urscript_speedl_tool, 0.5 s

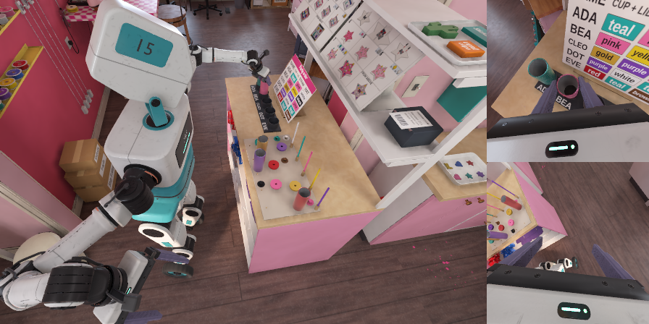R -157 687 121, 44 89 15, -41 34 -85, 128. L 174 891 1310, 38 82 42, 74 0 -67, 53. Base. Camera 1878, 3 80 60, 100 -4 0

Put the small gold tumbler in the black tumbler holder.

speedl(in_tool([0.000, 0.000, 0.000, 0.00, 0.00, 0.00]), a=5) # right
rq_move(0) # right
speedl(in_tool([0.000, 0.000, -0.016, -0.02, 0.00, 0.03]), a=5) # left
rq_move(103) # left
set_base([0.000, 0.000, 0.000])
